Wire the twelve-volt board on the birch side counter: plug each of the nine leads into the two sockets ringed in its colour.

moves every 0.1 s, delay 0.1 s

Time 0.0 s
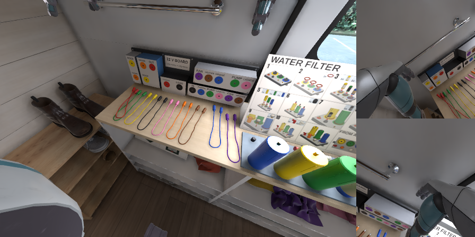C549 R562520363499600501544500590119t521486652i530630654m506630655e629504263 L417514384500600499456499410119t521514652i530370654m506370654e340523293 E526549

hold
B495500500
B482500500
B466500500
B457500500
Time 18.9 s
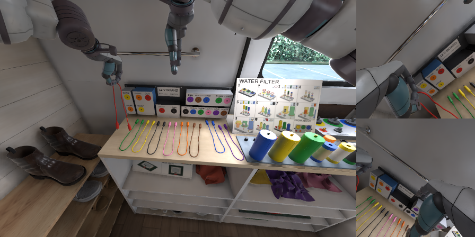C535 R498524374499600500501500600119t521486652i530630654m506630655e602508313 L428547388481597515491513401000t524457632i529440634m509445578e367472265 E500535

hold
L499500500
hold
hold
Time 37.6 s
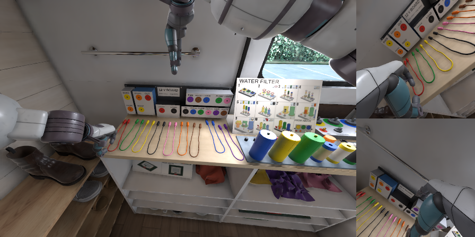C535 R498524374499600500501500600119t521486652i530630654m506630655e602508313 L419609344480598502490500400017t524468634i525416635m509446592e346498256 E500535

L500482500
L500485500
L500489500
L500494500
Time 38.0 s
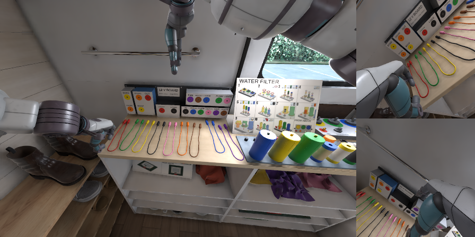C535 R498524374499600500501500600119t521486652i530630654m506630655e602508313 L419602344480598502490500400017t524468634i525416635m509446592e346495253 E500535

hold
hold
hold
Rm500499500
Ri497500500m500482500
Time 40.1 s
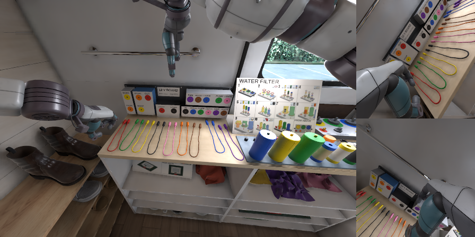C535 R495528373500600500503500600046t522509653i523596644m509554593e600509314 L418589351471595514455500410017t524468634i525416635m509446592e347487247 E500535

R484520491500504498500t501511486i502491492 L500479511503519505500
R481525490500504498500t502511481i501491496 L500479511503519505500
R479527490500504498500t502509486i501494499e482504508 L499479512504519505500
R478528490500504498500t501508493i501495500e480503508 L499479511504519504500e506485491
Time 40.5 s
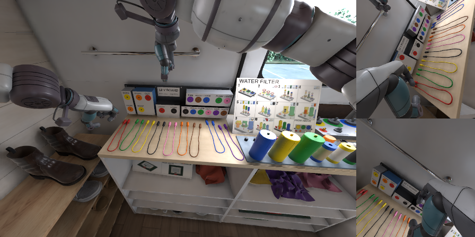C535 R488538369502600500508500600026t524524635i525585635m509554593e594512318 L418580356470592527433500426017t524468634i525416635m509446592e350480244 E500535

R478527489500505497500t500509498e479500507 L499479511504519504500e505488492
R478528489499505497500t500508500i500498500e478491504 L498479511504519504500e501495493
R478526489500505498500t500499500i500496499m500500499e479488503 L498478512505519504500
R478527489500505498500t501506497i502488495m500500497e478496505 L498479511506519503500
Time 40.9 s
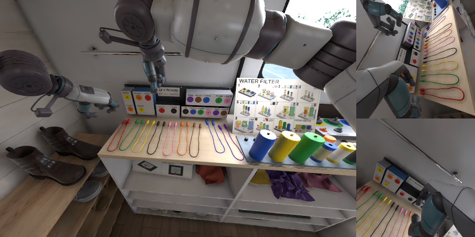C535 R479549365506600499515500599016t524532633i526582635m509554593e585509320 L418571361474588540416500446017t524468634i525416635m509446592e350478241 E500535

R477528489500504498500t500499500i500501500m499500500e476493504 L497480511505519503500
R477528490499504498500t500503500i499504501m500500501e474490503 L497480512505519502500
R478527490499505498500e473495504 L497480512506519502500
R479528489499505498500e471507507 L497480511506519502500
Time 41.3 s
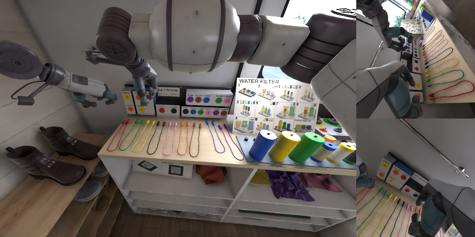C535 R472559361508600499520500598014t524533633i526581635m508554593e578507321 L418564366483585550405500467017t524468634i525416635m509446592e343490240 E500535

R479528490500505498500e471506506 L497480511506519502500
R478527490500504498500e469494502 L498481511505518501500
R478527489499504498500e469493501 L498483510505516500500
R478527489499504498500e469500502 L498486508504513500500
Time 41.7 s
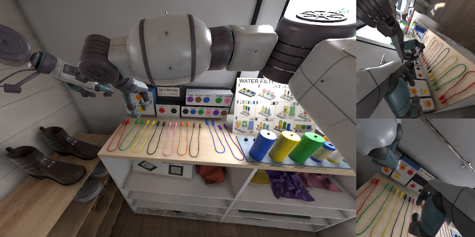C535 R462571356511599497528500596014t524534633i526582635m509554593e562507323 L418554371497580560400500495017t524468634i525416635m509446592e339503242 E500535

R479528489499505498500 L498491506503509500500
R478527490500505498500 L499493505503507500500
R478528490500505498500 L499493504502506500500
R478528489500504498500 L500494503502505500500
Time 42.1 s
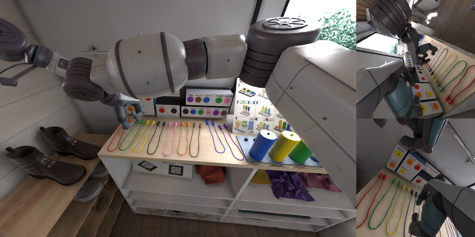C535 R454581352514599495534500594014t524534633i526582635m509554593e552510324 L417551373504577563400500506017t524468634i525416635m509446592e338505244 E500535

R478528489499504498500
R479526490499505498500e472524502
R480526490499505498500e472524501
R481524490500504499500e473518499
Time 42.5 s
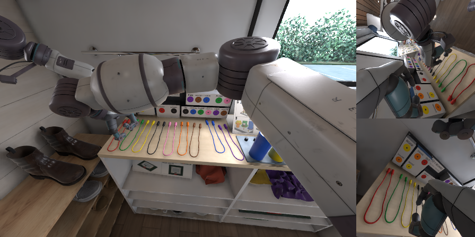C535 R445592348516598493540500592014t524534633i526582635m509554593e540518325 L417550374506576564400500509017t524468634i525416635m509446592e339506245 E500535

R483522491500503499500
R486517493500503499500
R490514495e487518500
R492509497500501499500e493520501
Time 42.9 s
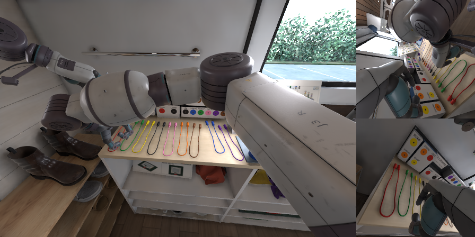C535 R438601345518598492545500589014t524534633i526582635m509554593e529527325 L417550374506576564400500509017t524468634i525416635m509446592e339506245 E500535

R494509497499501499500e495521501
R494507497e492513499
R494508497500502500500e493510499
R495506497e494507499
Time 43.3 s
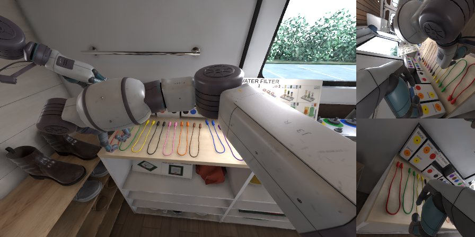C535 R436604343519598490546500589014t524534633i526582635m509554593e527532325 L417550374506576564400500509017t524468634i525416635m509446592e338506245 E500535

R497504498e495502499 L499501500
Re498497499
hold
hold
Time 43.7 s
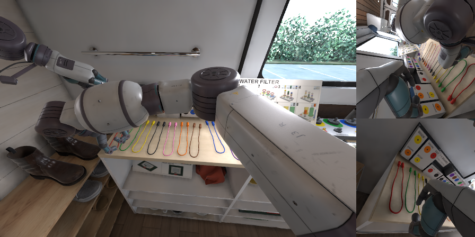C535 R435606343518598490547500588014t524534633i526582635m509554593e525534325 L417550374506576564400500509017t524468634i525416635m509446592e338506245 E500535

hold
hold
R500506500500499500500
R500511500
R501516500500499500500
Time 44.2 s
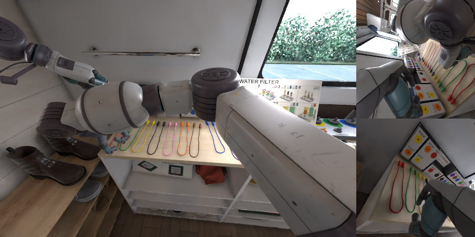C535 R435608343518598491546500589014t524534633i526582635m509554593e525535325 L417550374506576564400500509017t524468634i525416635m509446592e338506245 E500535

R500516500500499500500
R500514500
R500511500500499500500e502515501
R500509500e503519501
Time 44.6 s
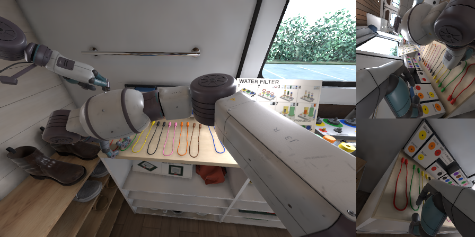C535 R435613343519598491545500589014t524534633i526582635m509554593e525539325 L417550374506576564400500509017t524468634i525416635m509446592e339506245 E500535

R500508500e504518501
R500507499e502511500
R500507499499500500500t500501501i500500502
Rt500504501i500497502
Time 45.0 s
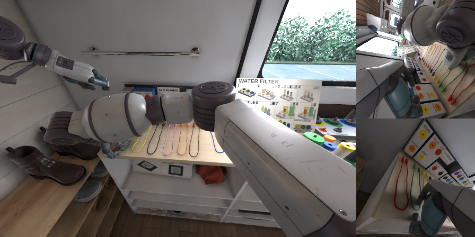C535 R435614343518598491545500589014t524534632i526582633m509554593e526543325 L417550374506576564400500509017t524468634i525416635m509446592e338506245 E500535

hold
hold
R499507499i500497502
Rt500501501i500497502
hold
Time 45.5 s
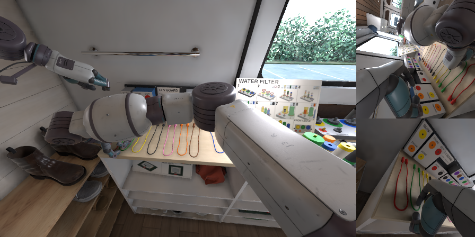C535 R435614344518598491545500589008t524538633i526579634m509554593e526543326 L417550374506576564400500509017t524468634i525416635m509446592e338506245 E500535

Rt500502500i500497501
Rt500503500i500497501
Ri500497502
Rt500503501i500497502
hold
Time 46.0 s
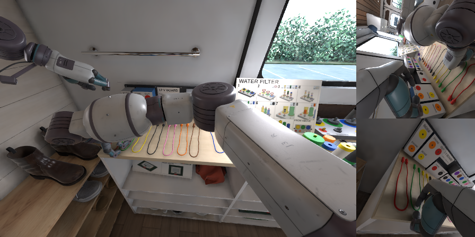C535 R435614344518598491545500589003t524542633i527576634m509554593e526543325 L417550374506576564400500509017t524468634i525416635m509446592e338506245 E500535

Rt501503501i500497502
Ri500497502
Rt501503501
Ri500497502
Rt500503500
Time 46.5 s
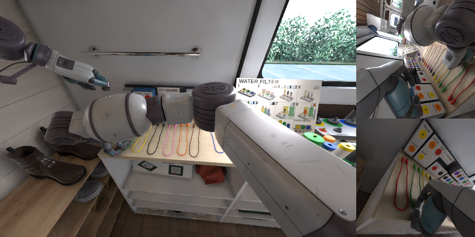C535 R435614344518598491545500589000t524545633i527572634m509554593e526543326 L417550374506576564400500509017t524468634i525416635m509446592e338506245 E500535

Rt500503500i500497501
Rt500503500i500497501
Rt500503501i500497502
Rt500503501
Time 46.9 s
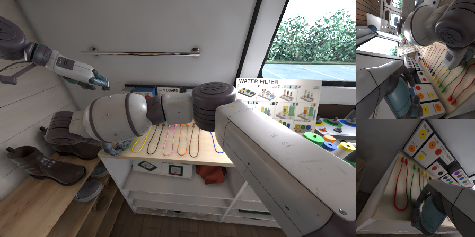C535 R435614344518598491545500589000t524549633i528569634m509554593e526543325 L417550374506576564400500509017t524468634i525416635m509446592e338506245 E500535

Rt500503501i500497502
Rt501504500
Ri500497501
Rt500504500
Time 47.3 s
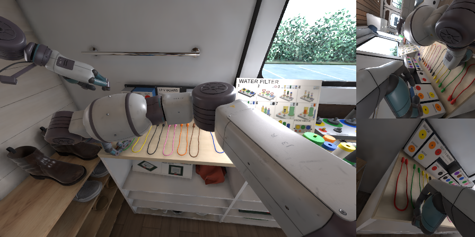C535 R435614344518598491545500589000t523551633i528568634m509554593e526543326 L417550374506576564400500509017t524468634i525416635m509446592e338506245 E500535

Rt501501499i500499500
Rt502505497i501496498m500500497
Rt502508495i501493497m500499496
Rt502509495i501492497
Rm500500496
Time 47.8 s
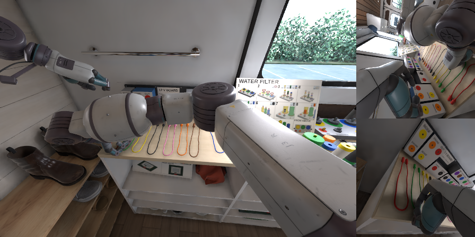C535 R435614343518598491545500589000t524551633i528568634m509554590e526543326 L417550374506576564400500509017t524468634i525416635m509446592e338506245 E500535

Rm500500496
Rm500500496
Rm500500496
R500506499m500500496 L498501501
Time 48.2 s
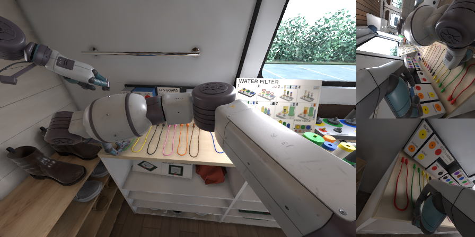C535 R435614344518598491545500589000t524551633i528568634m509554584e526543326 L417550374506576564400500509017t524468634i525416635m509446592e338506245 E500535

R500501499m500500496 L492498500
R499495499m500500497 L483495498
R499488499m500501497 L469489495
R500481501t502508496i501493497 L459484492
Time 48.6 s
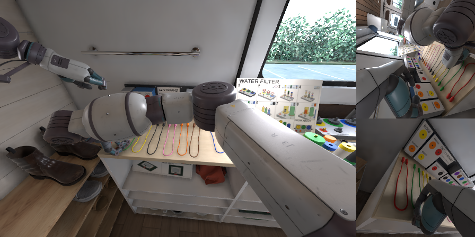C535 R435612343518598490545500589000t524551633i528567634m509554580e526542325 L411548373506576564400500509017t524468634i525416635m509446592e337508241 E500535

R501474507t502505497i501496498m500502498 L451481491
R502469513t501504498i500497499m500501499e502478500 L449481491
R502464519 L448481492
R503462522 L448480491
